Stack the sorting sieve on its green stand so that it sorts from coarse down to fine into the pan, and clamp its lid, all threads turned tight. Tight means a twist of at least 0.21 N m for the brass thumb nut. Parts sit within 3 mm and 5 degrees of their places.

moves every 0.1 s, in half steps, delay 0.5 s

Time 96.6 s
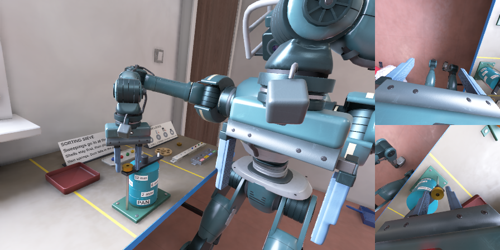C517 R465573374500600500413500450040e450516447 L527540302499600500426499567110e601499293

R500500500500392500500
R500500500500392500500e500502498
R500500500500390500500
R500500500500390500500
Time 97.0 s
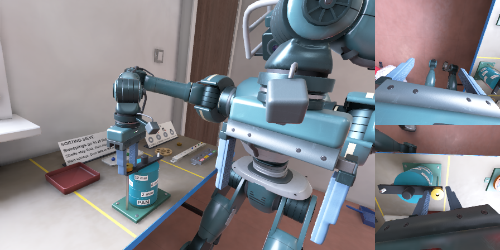C517 R465573373500600500490500401040e450517448 L527540302499600500426499567110e601499293

R500502500500416500500e500498500
R500500500500460500500
hold
R500500500
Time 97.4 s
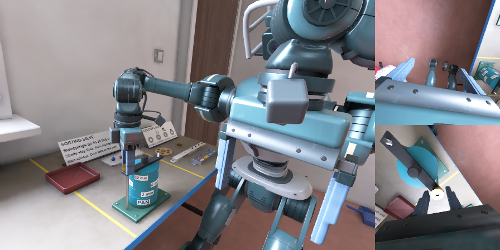C517 R465573373500600500567500426040e450519448 L527540302499600500426499567110e601499293

R498500500500502500482
hold
R500500500500500500500
hold
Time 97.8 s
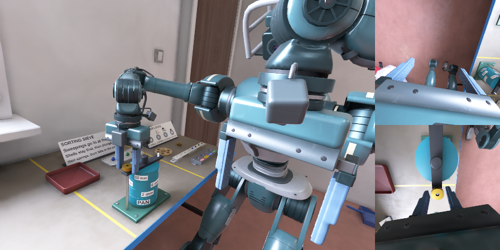C517 R465573374500600500594500466040e450518448 L527540302499600500426499567110e601499293

hold
hold
R500500500500526500500
R500500500500570500500
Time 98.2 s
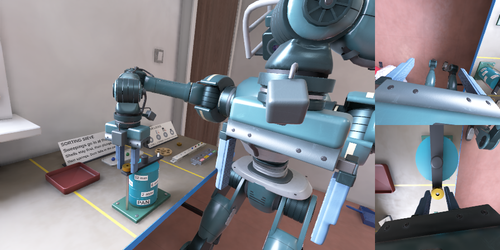C517 R465573374500600500594500466029e450518448 L527540302499600500426499567110e601499293

R500500500502598500500
R500500500502608500500
R500500500500610500500e502492498
R500500500500610500500
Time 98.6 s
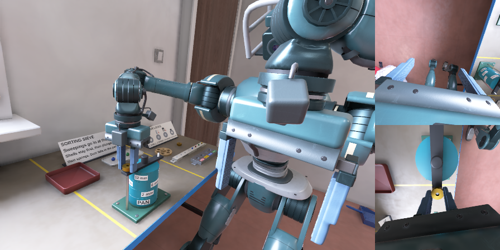C517 R465573373500600500593500463027e450518448 L527540302499600500426499567110e601499293

R500500500500608500500
R500500500502610500500
R500500500502610500500e502490496
R500500500502610500500
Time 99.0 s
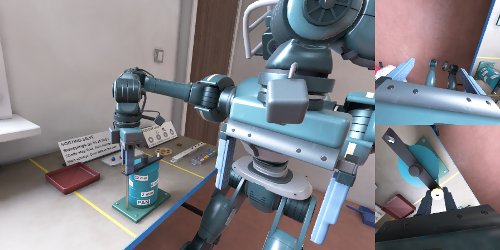C517 R465573374500600500544500410027e450519447 L527540303499600500426499567110e601499293

R500500500502610500500
R500500498502608500500
R500500498502610500500
R500500498502610500500e502488496
